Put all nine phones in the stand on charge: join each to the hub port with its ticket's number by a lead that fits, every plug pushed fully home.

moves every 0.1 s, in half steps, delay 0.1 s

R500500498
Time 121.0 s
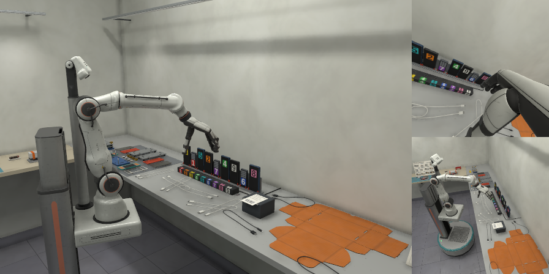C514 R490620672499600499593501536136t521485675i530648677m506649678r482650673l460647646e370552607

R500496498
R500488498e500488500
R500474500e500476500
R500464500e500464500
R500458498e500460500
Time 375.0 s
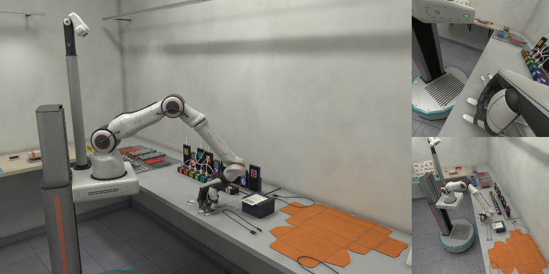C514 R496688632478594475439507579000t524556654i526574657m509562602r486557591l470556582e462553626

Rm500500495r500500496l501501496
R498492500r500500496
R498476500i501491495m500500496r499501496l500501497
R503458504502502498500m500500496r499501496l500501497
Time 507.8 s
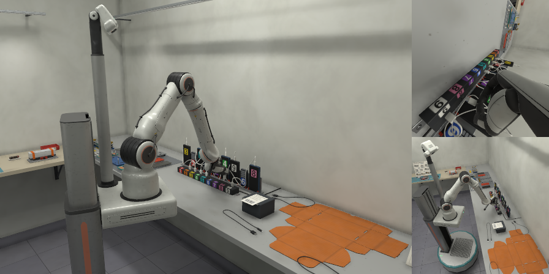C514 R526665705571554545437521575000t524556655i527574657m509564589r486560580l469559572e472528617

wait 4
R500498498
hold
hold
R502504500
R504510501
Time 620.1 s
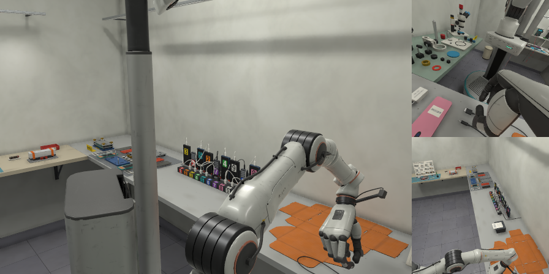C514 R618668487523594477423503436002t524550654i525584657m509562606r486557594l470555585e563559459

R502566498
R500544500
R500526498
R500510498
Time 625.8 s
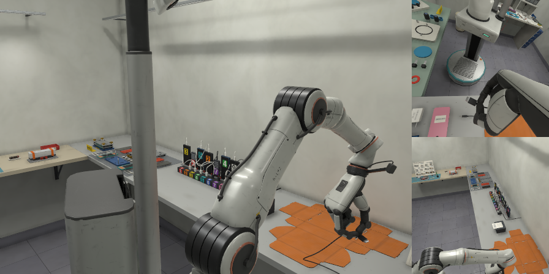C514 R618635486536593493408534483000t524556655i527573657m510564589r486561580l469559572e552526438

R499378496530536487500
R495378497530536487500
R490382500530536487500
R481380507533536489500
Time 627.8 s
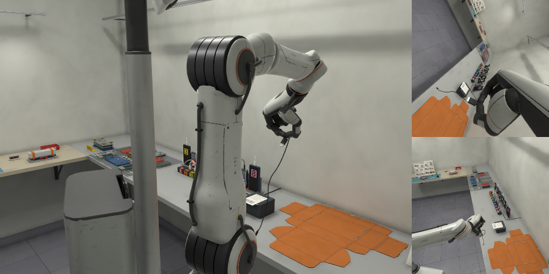C514 R568566524538586532436500576000t524556655i527573657m510564589r486561579l469559572e507503397

hold
Rm500500501r500500501
R501500496
hold
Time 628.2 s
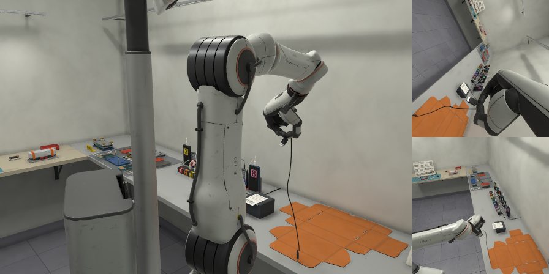C514 R568566524538586533435500576000t524556655i527573657m510563589r486561580l469559572e507503398

R502500498
hold
hold
hold
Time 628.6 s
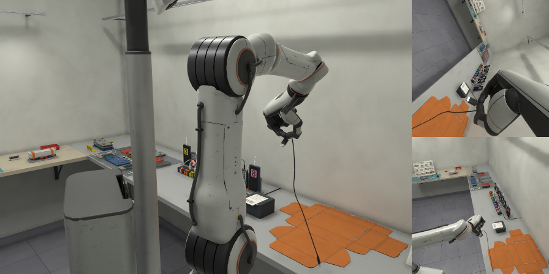C514 R569567524538587533435500576000t524556655i527573657m510563590r486561580l469559572e507503398

hold
B499503500
B498507500
B497511500
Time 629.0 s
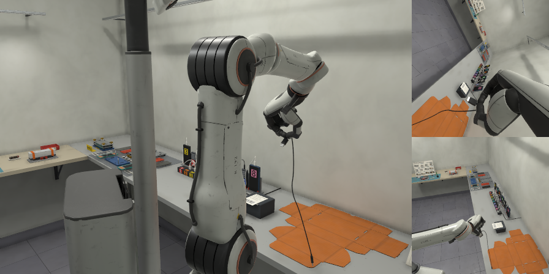C514 R569567524538587533435500576000t524556655i527573657m510563590r486561580l469559572e507503398

B496515500
B495519500
B493524500
B492528500
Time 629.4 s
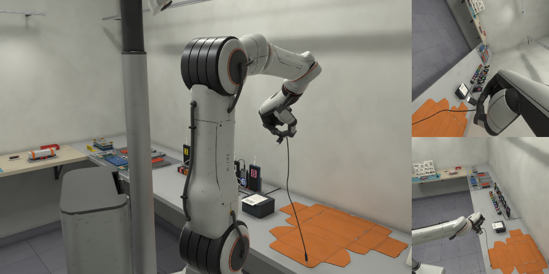C514 R565567529538586533435500576000t524556655i527573657m510563590r486561580l469559572e503503403

R498498498 B491531499
B491535499
B490539500
B488542500
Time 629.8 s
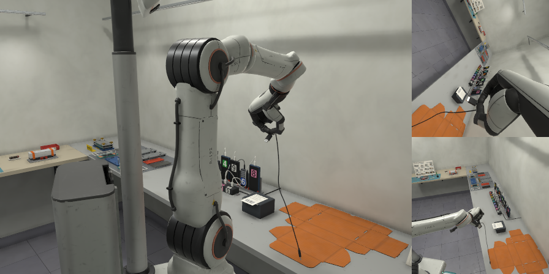C514 R557567540538586533435500576000t524556655i527573657m510563590r486561580l469559572e495503414

B487545500
B486548500
B486552499
B485555499
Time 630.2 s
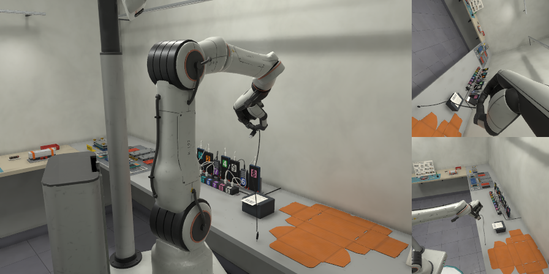C514 R545567556538586533435500576000t524556655i527573657m510563590r486561580l469559572e483503431

B484557500
B483560500
B483562499
B483564499
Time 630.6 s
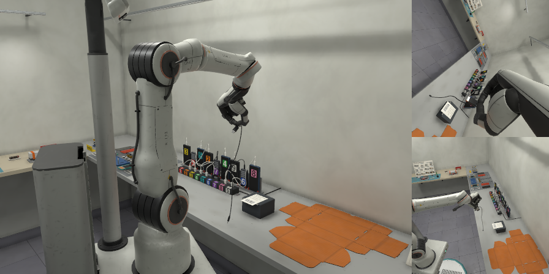C514 R530567577538587533435500576000t524556655i527573657m510563590r486561580l469559572e468503452

B482566500
B481568500
B481569499
B481570499
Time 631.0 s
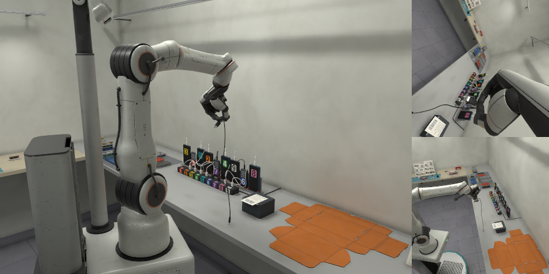C514 R513567602538587532436500576000t524556655i527573657m510563590r486561580l469559572e450503476

B480571499
B479573500
B479573500
B480572499
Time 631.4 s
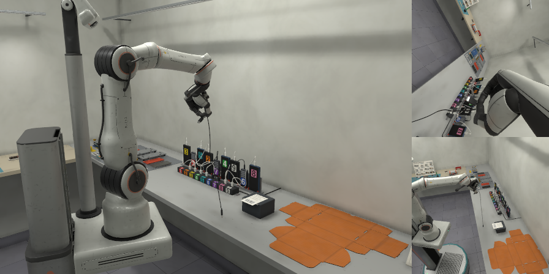C514 R494567628538587532436500577000t524556655i527573657m510563590r486561580l469559572e432503502

B480573499
B480573500
B480572500
B480572499
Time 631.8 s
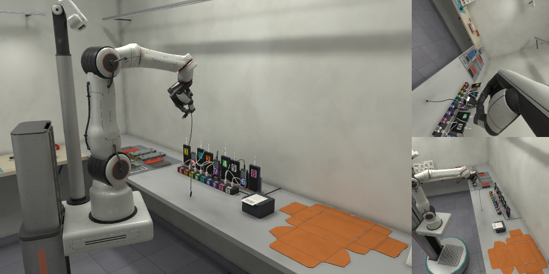C514 R475567654538587532436500577000t524556655i527573657m510563590r486561580l469559572e413503529

B481570499
B481569499
B481568500
B481566500
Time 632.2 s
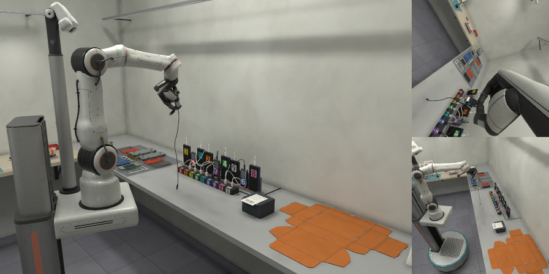C514 R457567680539586532436500577000t524556655i527573657m510563590r486561580l469559572e394503555

B482565499
B483562499
B484559500
B485556500
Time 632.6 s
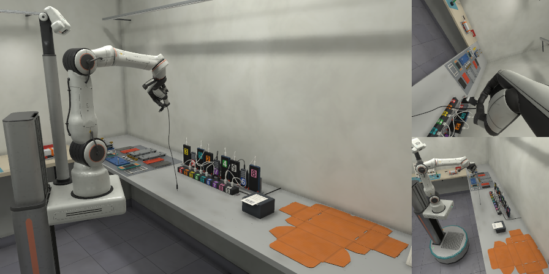C514 R440567704539586532436500577000t524556655i527573657m510563590r486561580l469559572e377503579

B485554499
B486551499
B486548500
B487545500
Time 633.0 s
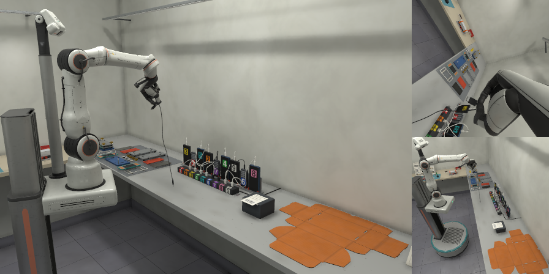C514 R427567724539587532436500577000t524556655i527573657m510563590r486561580l469559572e363503599

B489541500
B490539500
B491534500
B491530499
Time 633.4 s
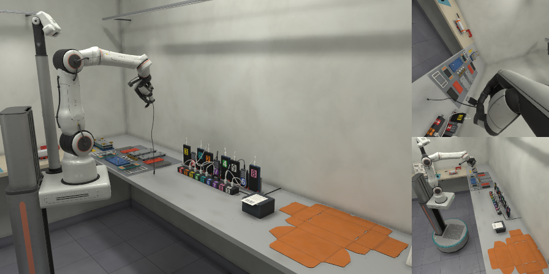C514 R416567740539586532436500577000t524556655i527573657m510563590r486561580l469559572e352503615

B492526499
B494523500
B495519500
B496514500
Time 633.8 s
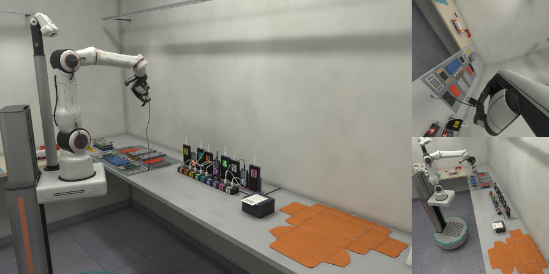C514 R408567749539586532436500577000t524556655i527573657m510563590r486561580l469559572e345503625

B497510500
B499506500
hold
hold
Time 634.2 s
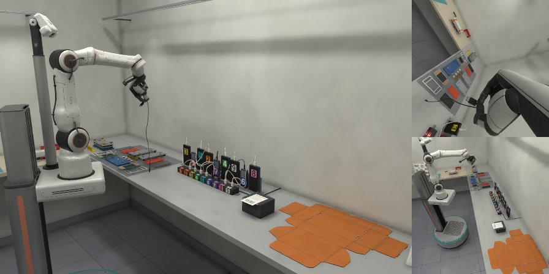C514 R406567754539586532436500577000t524556655i527573657m510563590r486561580l469559572e342503629

hold
hold
hold
hold
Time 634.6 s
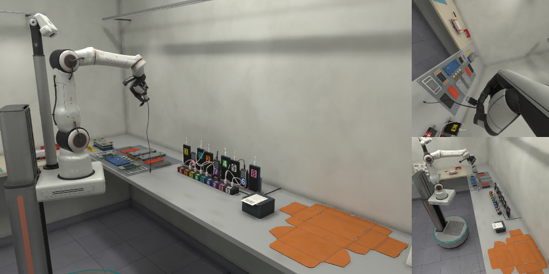C514 R406567754539586532436500577000t524556655i527573657m510563590r486561580l469559572e342503629

R504514499504500501500
R509532503509502503500
R515552506512502502500
R522564509516502501500
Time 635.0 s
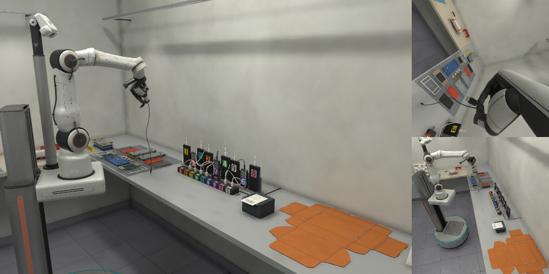C514 R407570754538586534437497577000t524556655i527573657m510563590r486561580l469559572e342503629

R529580516518504499500
R536588523515506496500t501506497i501494497r500500499
R543592528513508492500t501507496i501493496m500500499
R546590533512506488500t501508496
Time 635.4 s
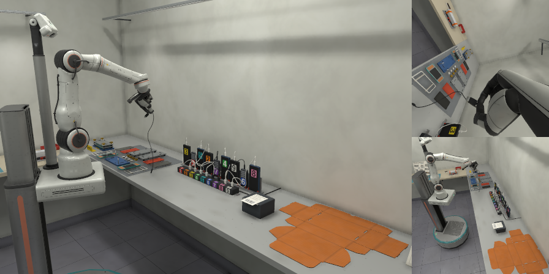C514 R413587759539581543439488578000t524556655i527573657m510563590r486561580l469559572e347503634

R549588539510504484500t502509495i502491495
R553588542507502481500t502510495i502491494
R556586544505500479500
R554584546504498477500
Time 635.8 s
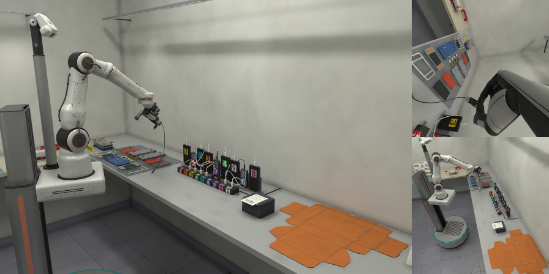C514 R424606768549574546441490580000t524556655i527573657m510563589r486561580l469559572e358506646

R552586546504498475500
R550590547502496473500
R550594545500494472500
R547598543499494470500
